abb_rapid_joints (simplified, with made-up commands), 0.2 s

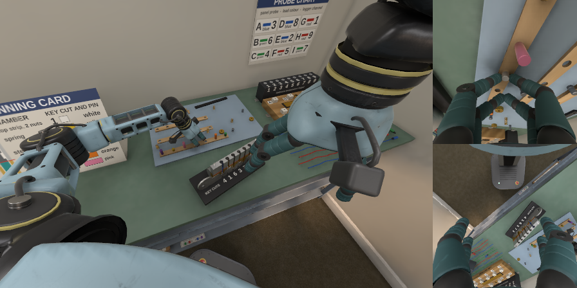R joints 128 29 -81 115 132 -98 2, 282 -43 365, 0 0 -100, 0 100 0, 112, tips 19 -66 131, 19 66 131, -19 66 131, -19 -66 131. L joints 51 59 -63 99 -112 66 96, 534 266 36, 30 -17 -94, 50 87 0, 9, tips 18 14 130, 19 -12 130, -19 -7 128, -19 5 128. Torso joints 728. Base. Head 20 50. Camera 125 27 573, 60 22 -77, 34 -94 0
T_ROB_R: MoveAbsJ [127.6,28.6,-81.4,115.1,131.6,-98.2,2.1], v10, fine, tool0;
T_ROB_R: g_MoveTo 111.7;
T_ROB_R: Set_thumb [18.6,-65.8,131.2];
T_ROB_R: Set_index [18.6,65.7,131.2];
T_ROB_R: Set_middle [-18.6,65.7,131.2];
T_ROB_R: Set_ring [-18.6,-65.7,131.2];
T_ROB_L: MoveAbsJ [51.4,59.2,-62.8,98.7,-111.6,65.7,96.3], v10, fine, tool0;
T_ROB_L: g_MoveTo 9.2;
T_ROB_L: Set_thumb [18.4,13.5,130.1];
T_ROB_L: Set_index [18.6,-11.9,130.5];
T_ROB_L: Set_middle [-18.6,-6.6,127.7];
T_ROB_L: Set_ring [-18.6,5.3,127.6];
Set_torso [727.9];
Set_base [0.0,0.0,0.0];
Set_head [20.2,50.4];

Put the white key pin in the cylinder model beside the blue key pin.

T_ROB_R: MoveAbsJ [127.6,28.6,-81.4,115.1,131.6,-98.2,2.2], v10, fine, tool0;
T_ROB_L: MoveAbsJ [53.5,59.8,-61.8,100.7,-110.5,69.3,97.2], v80, fine, tool0;
T_ROB_L: g_MoveTo 0.0;
T_ROB_L: Set_thumb [18.5,5.1,126.8];
T_ROB_L: Set_index [18.6,2.5,124.1];
T_ROB_L: Set_middle [-18.6,0.2,124.7];
T_ROB_L: Set_ring [-18.6,-1.5,124.0];
Set_base [0.0,0.2,0.0];
